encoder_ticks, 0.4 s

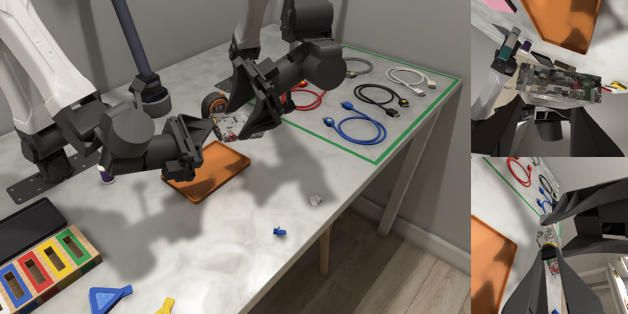R joints 10 -3 147 -21 29 83, 322 -81 138, 25 93 -26, 43 13 89, 17. L joints 31 29 79 61 27 -62, 346 -28 126, -39 -80 -45, 92 -30 -25, 60. Camera 738 -427 513, -54 54 -64, 72 69 -2
2163,2012,3721,1806,2381,2996,17,2402,2383,2948,2744,2358,1340,60

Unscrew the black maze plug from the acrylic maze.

2176,1945,3664,1920,2402,2538,7,2404,2383,2948,2737,2346,1340,49
